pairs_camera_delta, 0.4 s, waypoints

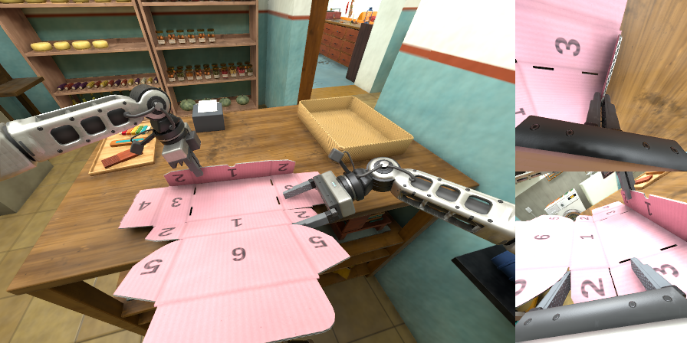R 83 89 458, -90 39 18, -5 -51 86, 103. L -165 -3 536, 24 66 72, -14 -71 69, 4. Base. Head 0 43. Camera 426, 0 -73 -68

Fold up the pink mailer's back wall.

R: position x=+1 y=-13 z=+9 rotation rx=-2.5 ry=+2.2 rz=+2.0 grip=-2 | L: position x=+10 y=+20 z=-17 rotation rx=-2.2 ry=+1.5 rz=-0.1 grip=-4 | base forward=+0 left=+0 turn_left=+0.0 | head pan=-0.1 tilt=-0.1
